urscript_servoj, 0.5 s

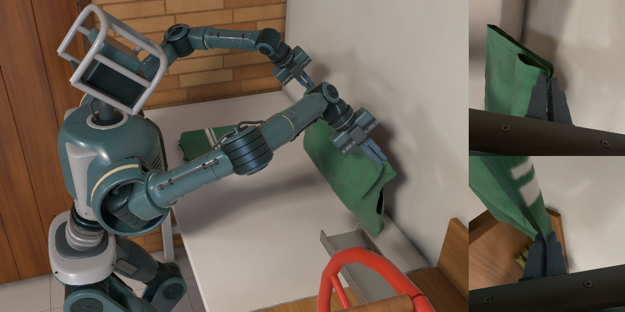R joints 129 26 -124 76 -99 74 -34, 652 -258 1121, 61 -40 -68, 75 1 66, 3. L joints 119 31 -102 78 82 -70 -40, 649 168 1119, 66 1 -75, 75 0 66, 4. Torso joints 325. Base. Camera -5 -1207 1863, 24 80 -56, 96 -29 -1
servoj([2.2493, 0.4486, -2.1633, 1.3291, -1.7349, 1.2948, -0.5999]) # right
rq_move(247) # right
servoj([2.0685, 0.5344, -1.7862, 1.3687, 1.4369, -1.2188, -0.6924]) # left
rq_move(246) # left
set_torso([0.325])
set_base([0.000, 0.000, 0.0000])

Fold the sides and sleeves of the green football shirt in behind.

servoj([2.2745, 0.5500, -2.2054, 1.6204, -1.8053, 1.3139, -0.4015]) # right
rq_move(243) # right
servoj([2.0670, 0.6469, -1.8399, 1.6528, 1.3697, -1.2128, -0.5087]) # left
rq_move(242) # left
set_torso([0.326])
